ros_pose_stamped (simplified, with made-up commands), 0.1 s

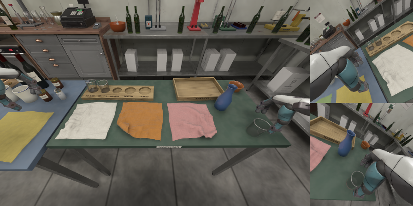R 523 -496 929, 0 0 -100, 96 -28 0, 92, tips 22 1 153, 34 113 155, 9 115 155. L 564 530 1020, 0 0 -100, -100 0 0, 72, tips 22 -12 153, 34 -104 155, 9 -104 155. Base. Head 0 46. Camera 233 0 1332, 70 0 -72, 0 -100 0
right_pose: {position: {x: 0.5231, y: -0.4956, z: 0.9293}, orientation: {x: -0.801, y: -0.599, z: -0.001, w: 0.001}}
right_gripper: {position: 0.0923}
right_thumb: {thumb_x: 0.0215, thumb_y: 0.0014, thumb_z: 0.1534}
right_index: {index_x: 0.0339, index_y: 0.1134, index_z: 0.1545}
right_middle: {middle_x: 0.0087, middle_y: 0.1147, middle_z: 0.1547}
left_pose: {position: {x: 0.5637, y: 0.5302, z: 1.0203}, orientation: {x: 0.705, y: -0.709, z: 0.001, w: 0.001}}
left_gripper: {position: 0.0720}
left_thumb: {thumb_x: 0.0216, thumb_y: -0.0117, thumb_z: 0.1532}
left_index: {index_x: 0.0337, index_y: -0.1038, index_z: 0.1546}
left_middle: {middle_x: 0.0090, middle_y: -0.1045, middle_z: 0.1545}
base: {forward: 0.0000, left: 0.0000, turn_left: 0.000}
head: {pan: 0.001, tilt: 0.801}

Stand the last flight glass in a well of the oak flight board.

right_pose: {position: {x: 0.5211, y: -0.4956, z: 0.9043}, orientation: {x: -0.801, y: -0.599, z: -0.001, w: 0.001}}
right_gripper: {position: 0.0833}
right_thumb: {thumb_x: 0.0215, thumb_y: 0.0053, thumb_z: 0.1534}
right_index: {index_x: 0.0340, index_y: 0.1074, index_z: 0.1545}
right_middle: {middle_x: 0.0087, middle_y: 0.1098, middle_z: 0.1547}
left_pose: {position: {x: 0.5640, y: 0.5301, z: 1.0201}, orientation: {x: 0.705, y: -0.709, z: 0.001, w: 0.001}}
left_gripper: {position: 0.0717}
left_thumb: {thumb_x: 0.0217, thumb_y: -0.0113, thumb_z: 0.1532}
left_index: {index_x: 0.0335, index_y: -0.1043, index_z: 0.1545}
base: {forward: 0.0001, left: 0.0000, turn_left: 0.000}
